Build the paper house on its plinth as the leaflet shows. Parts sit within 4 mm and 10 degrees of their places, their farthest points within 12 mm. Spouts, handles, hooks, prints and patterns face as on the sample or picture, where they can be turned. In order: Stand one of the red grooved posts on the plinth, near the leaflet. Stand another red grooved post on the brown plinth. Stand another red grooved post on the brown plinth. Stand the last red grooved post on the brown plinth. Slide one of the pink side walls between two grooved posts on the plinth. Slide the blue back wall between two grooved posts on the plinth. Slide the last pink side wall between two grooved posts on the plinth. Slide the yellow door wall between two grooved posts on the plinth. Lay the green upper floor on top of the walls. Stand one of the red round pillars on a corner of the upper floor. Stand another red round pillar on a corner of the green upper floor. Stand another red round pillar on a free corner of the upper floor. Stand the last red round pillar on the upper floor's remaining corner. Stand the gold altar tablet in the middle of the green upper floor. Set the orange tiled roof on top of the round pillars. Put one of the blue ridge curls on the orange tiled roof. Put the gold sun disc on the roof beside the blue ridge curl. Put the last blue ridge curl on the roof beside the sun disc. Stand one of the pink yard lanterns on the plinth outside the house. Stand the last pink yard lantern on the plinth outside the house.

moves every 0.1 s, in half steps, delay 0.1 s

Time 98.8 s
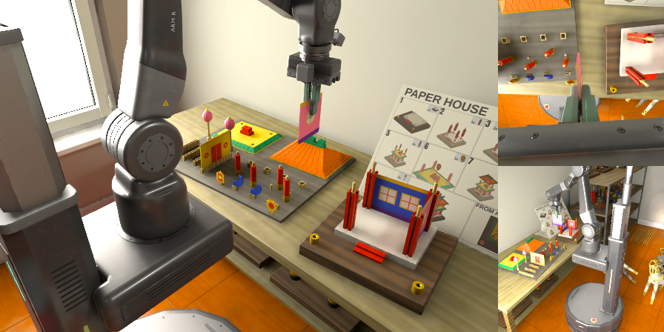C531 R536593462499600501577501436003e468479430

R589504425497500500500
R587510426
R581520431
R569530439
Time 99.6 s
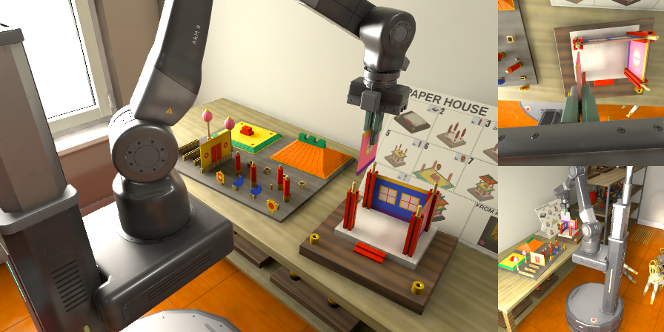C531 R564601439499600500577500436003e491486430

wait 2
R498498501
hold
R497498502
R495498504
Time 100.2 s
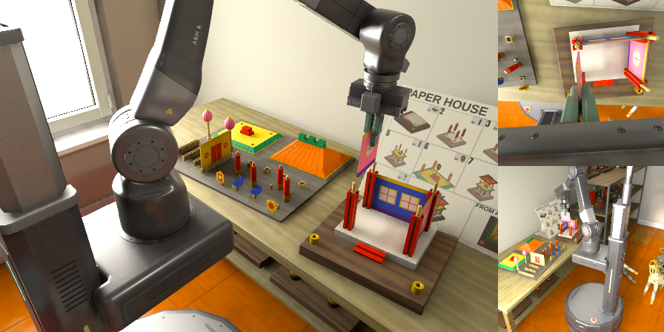C531 R563601439499600500577500436003e491486430

hold
hold
hold
R497506500500500497500
R497516500502500496500
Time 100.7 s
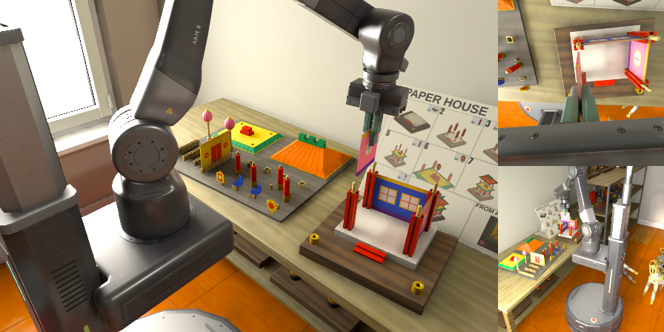C531 R563601439500600500577500436003e491486430

R497522500
R499526498502500499500
R497528500
R497528500
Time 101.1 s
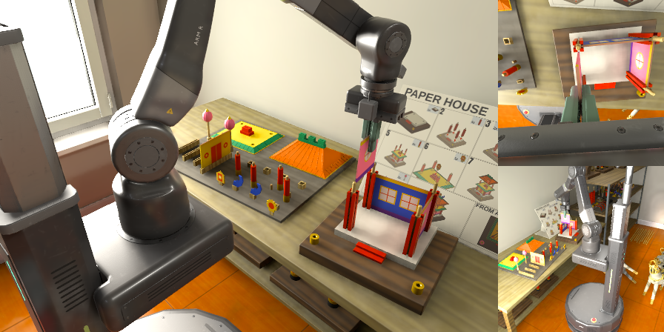C531 R563606439501600501577500437003e493487430

R497524500
R500520500
hold
R497504500
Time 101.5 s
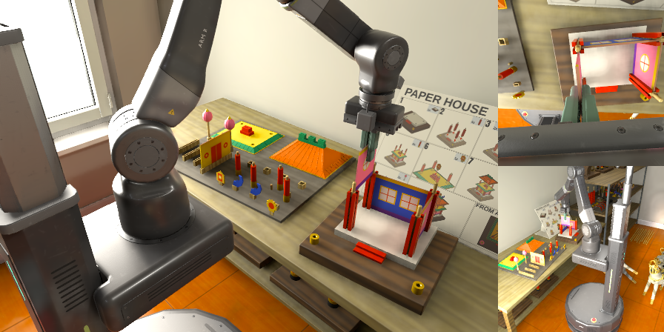C531 R563611439501600501577500436003e496489431

hold
hold
R497508500
R497520500
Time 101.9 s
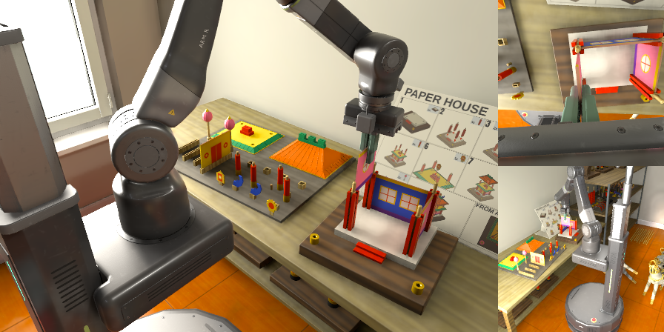C531 R563612439501600501577500436003e496489432

R498532501
R500538500
R499542498
R497542500
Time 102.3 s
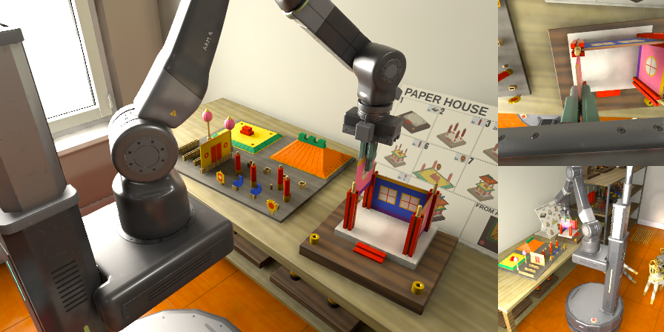C531 R563619439501600501577500436003e501492433

R497542500
R497542500
R497542500
R497540500
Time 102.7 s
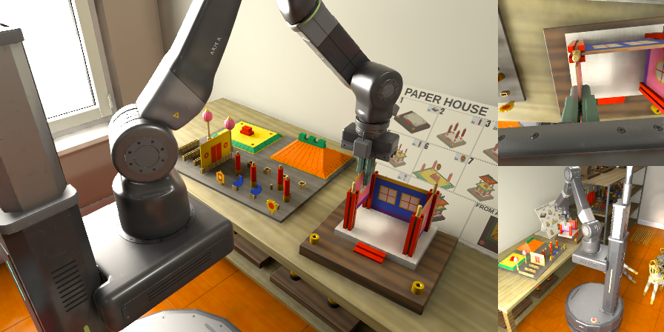C531 R563629439501600501577500436003e507497436

R497534500
R497526500
R497514500
hold
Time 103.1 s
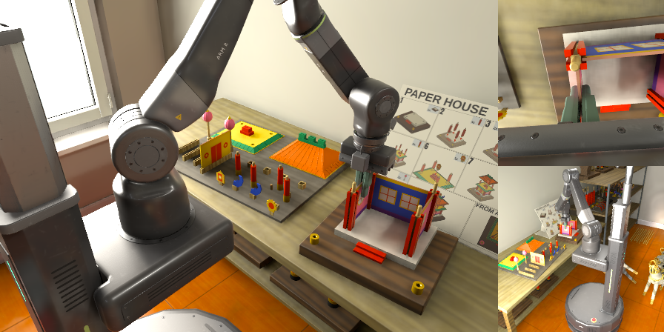C531 R563635439501600501577500436003e511499437

hold
R497498500
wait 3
R499498498500500500515
hold
hold
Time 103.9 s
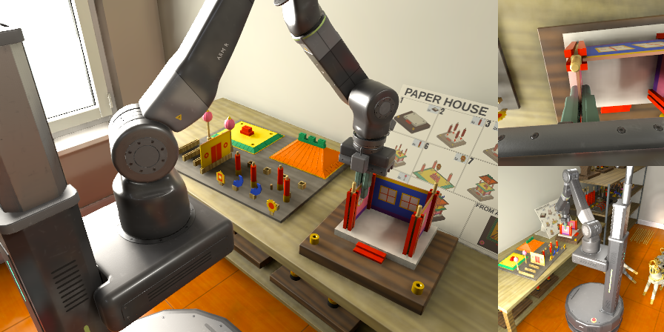C531 R563635439501600501577500436003e511499437

hold
hold
hold
hold
hold
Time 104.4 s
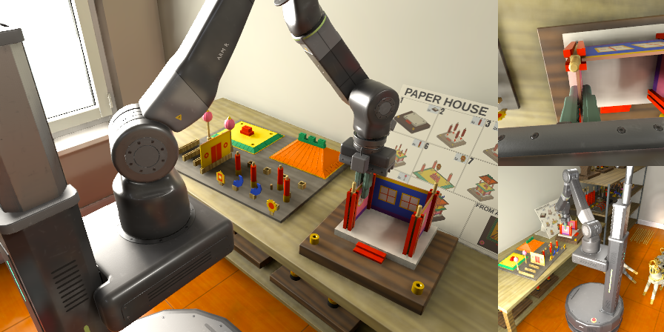C531 R563635439501600501577500436015e511499437

hold
hold
hold
R498486501
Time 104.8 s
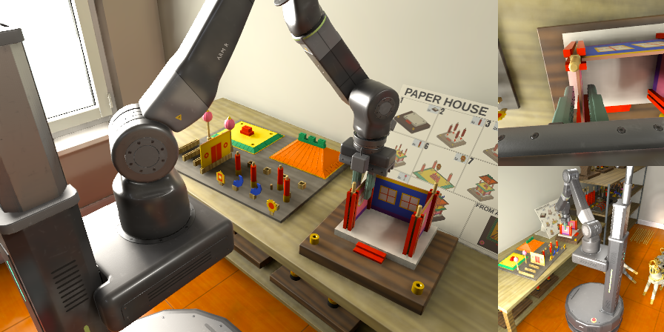C531 R563635439501600501577500436018e511499437

R498470501
R497446500
R496430501500500500508
R489434508
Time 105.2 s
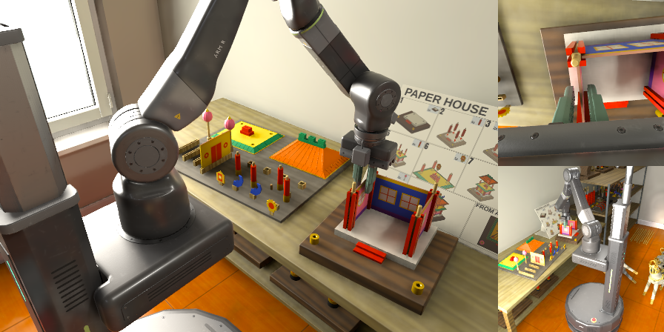C531 R563627439501600501577500436018e504494435

R475452521
R450468540
R428478558
R415486570
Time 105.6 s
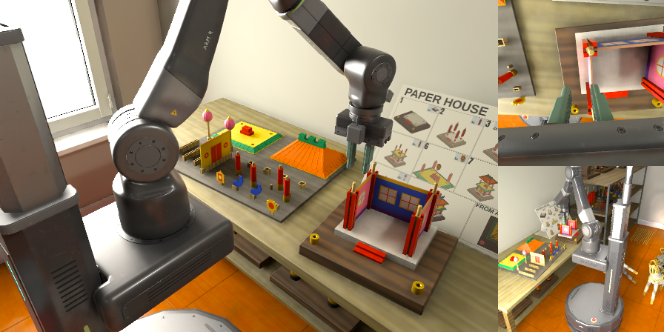C531 R558618443501600501577500436026e497490435

R412492572
R410496574
R409498572
R409500572500502503500
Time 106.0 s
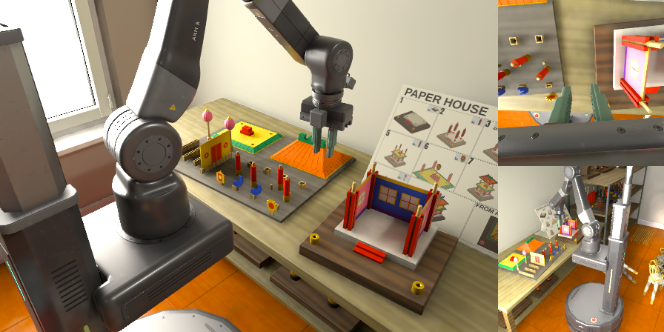C531 R540616458502600501577499436026e484486440

R412502572
R413506574
R412506572
R412508572
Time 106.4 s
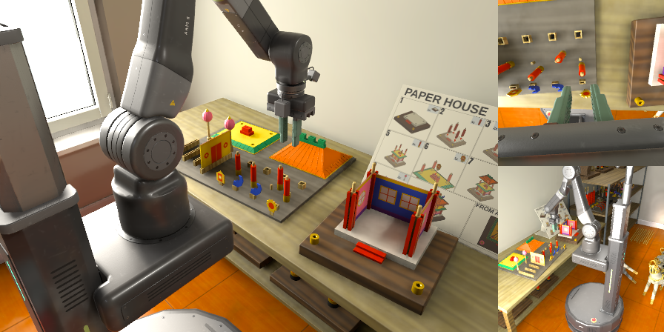C531 R519617476501600500577499436026e472484446

R413508574
R413510574
R412512572
R412516572
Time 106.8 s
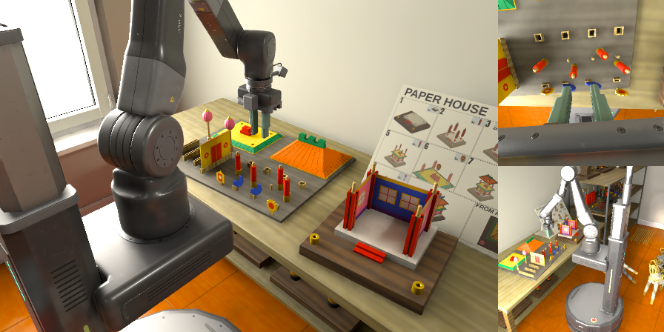C531 R500619491501600500577499436026e463485453

R413518574501502502500
R413520574
R416526572
R423532567
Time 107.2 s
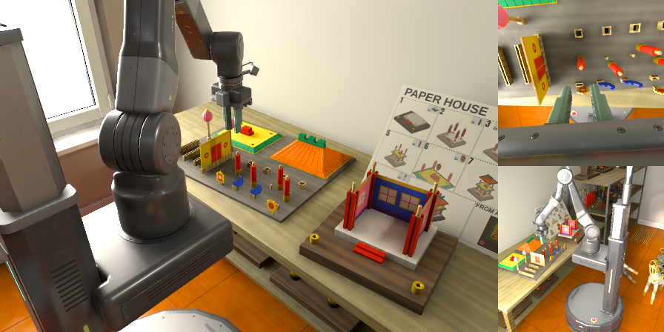C531 R481623507501600500576499435026e455488464

R431538558
R452536540
R475530521
R492516506
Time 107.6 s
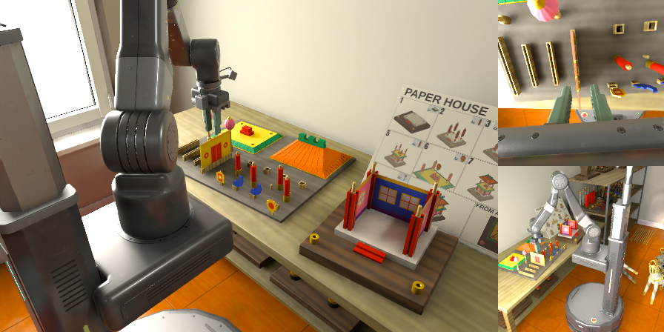C531 R469630517501600500576499435026e450493472

hold
R502500499500500500500
hold
hold
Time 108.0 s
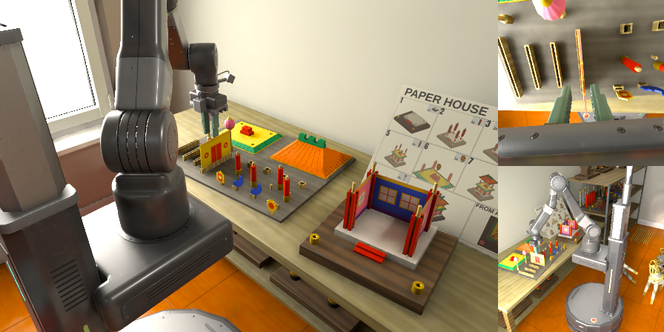C531 R468632518500600500576500435026e450494474

R500508497
R500522497
R502540499
R502552499
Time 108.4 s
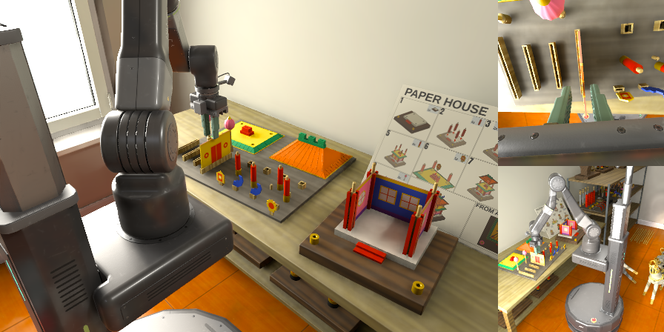C531 R468635518500600500576500435026e450496476

R502546499
R500530497
R500514497
hold
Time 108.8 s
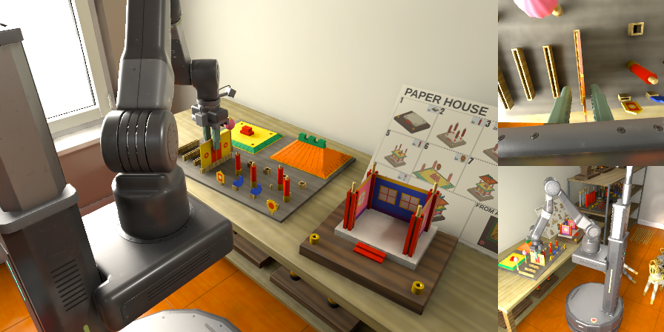C531 R469644518500600500576500435026e451501484

hold
R500498497500500500474
R500498497
hold
hold
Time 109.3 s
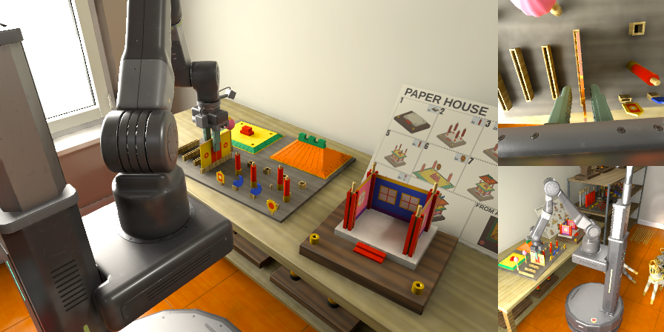C531 R469645518500600500576500435015e451502484

hold
hold
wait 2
R502498496
hold
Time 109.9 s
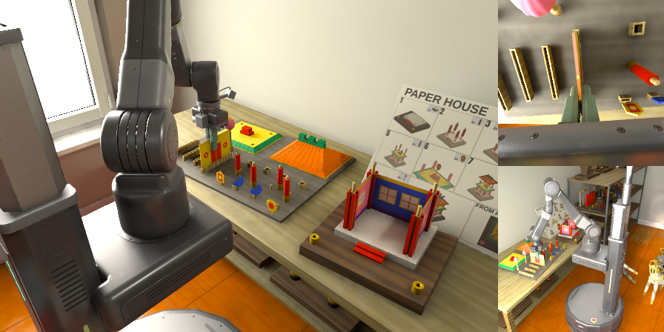C531 R469644518500600500576499435003e451502484

hold
hold
R500484497
R502466496
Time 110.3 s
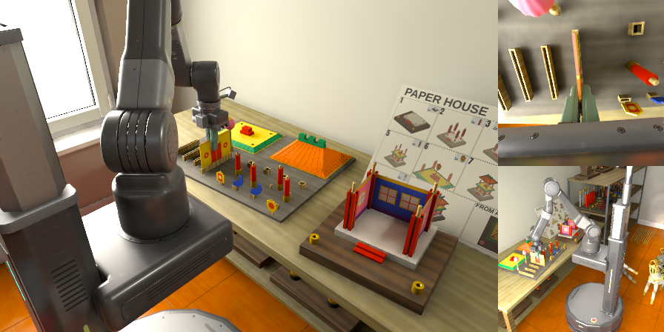C531 R469643518500600500576500435003e451501483

R507438490500502500500
R516418481500508500500
R534412465500516500500
R549416449500522500500
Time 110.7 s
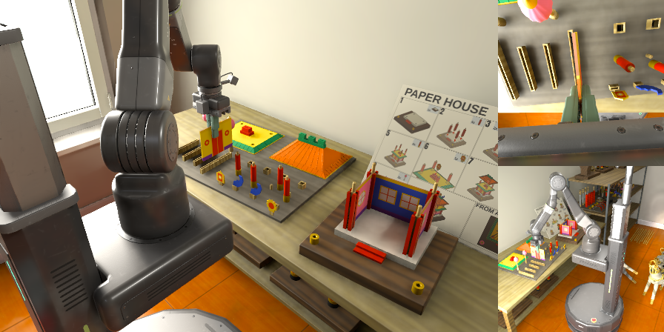C531 R472628514500600500572500431003e452491469

R561426438500526500500
R566436431500530500500
R569446429500532500500
R573450427499534498500
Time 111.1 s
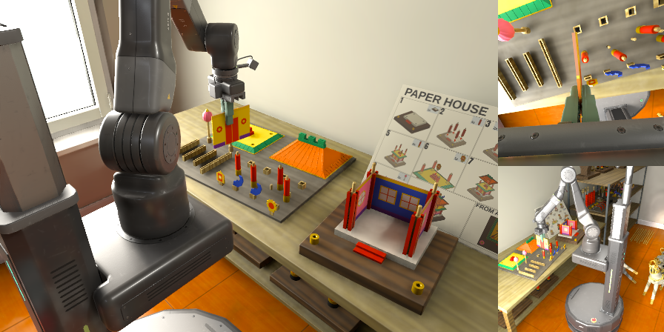C531 R484615502500600500558501419003e456484455

R574454426497534500500
R575460423497534500500
R576464422500534500500
R576466422499534498500
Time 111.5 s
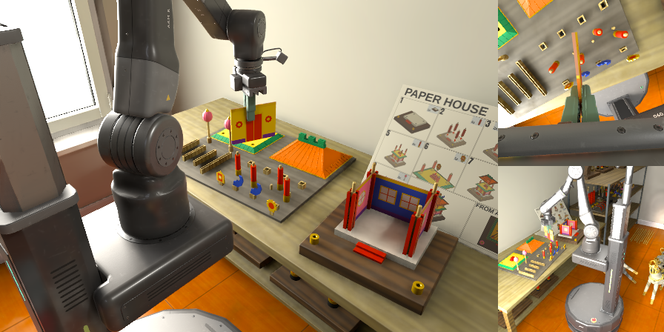C531 R502605484499600500533501406003e460479437

R579468422499536498500
R579472422499536498500
R579476422499536498500
R580478419499536498500
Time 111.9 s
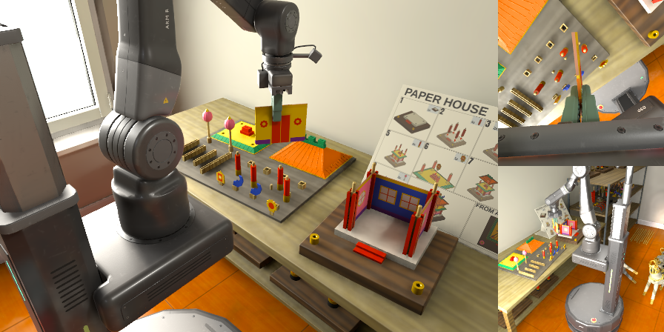C531 R518599467499600500508500400003e462478430

R581478421499536498500
R581482421499536498500
R582484420499536498500
R581488418498536501500
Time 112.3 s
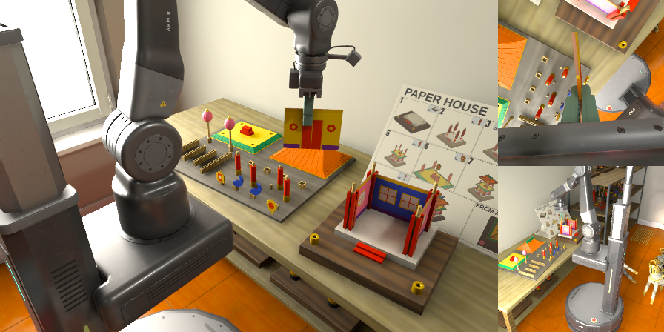C531 R533595452500600501485501401003e466478427

R581492418498536501500
R582496420499536498500
R582500420499538498500
R581506421499536498500
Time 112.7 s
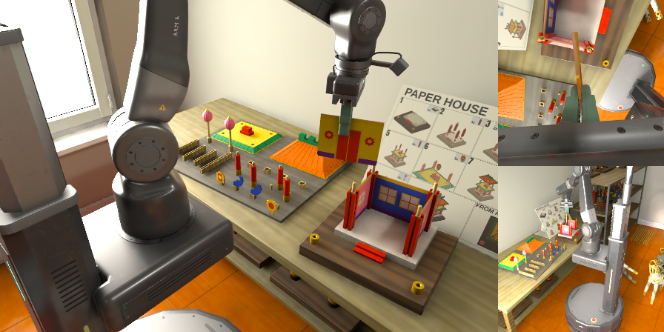C531 R552593433499600501456500410003e478481424

R574518426499534498500
R564528435499530498500
R542532456499520498500
R522528479499510498500
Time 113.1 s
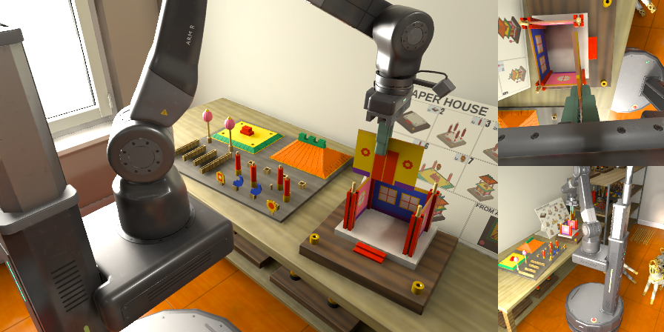C531 R565598420500600501439500421003e489484422

R505516494
hold
R498500501
hold
hold
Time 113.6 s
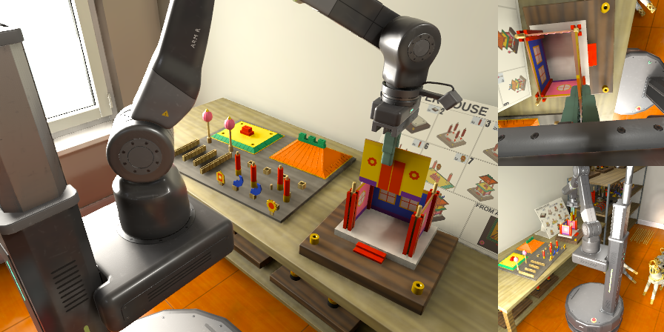C531 R567601419500600500437500422003e493486422

hold
R496498501
R495498504
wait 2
R497498500
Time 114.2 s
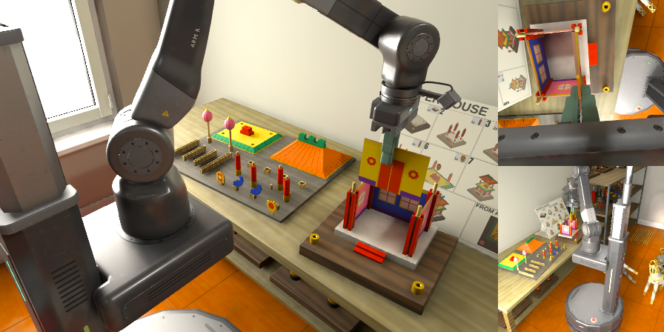C531 R567601419500600500437500422003e493486422

hold
R497502500
R496512501499500498500
R497520502
R497524502
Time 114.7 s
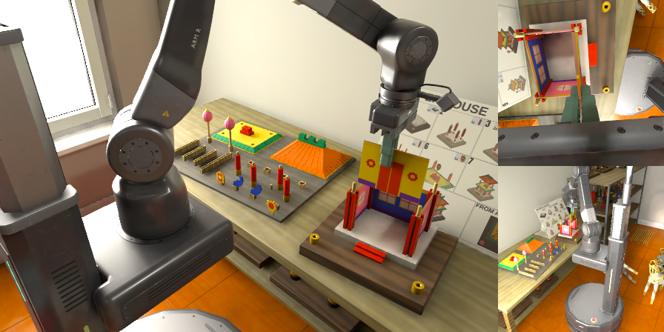C531 R566603419500600500437500422003e493486422

R498526501
R497528500
R497526500
R497522500
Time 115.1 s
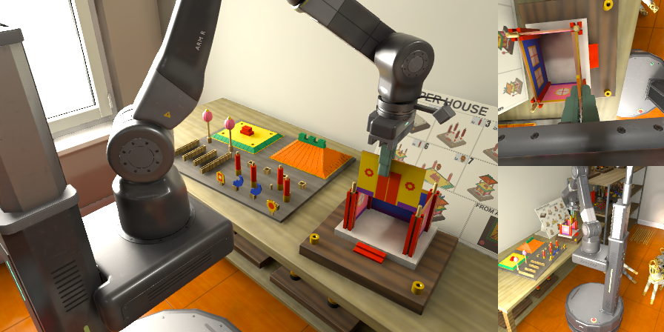C531 R566609419501600500437500422003e497488423

R497514500
R497506500
hold
R498498501
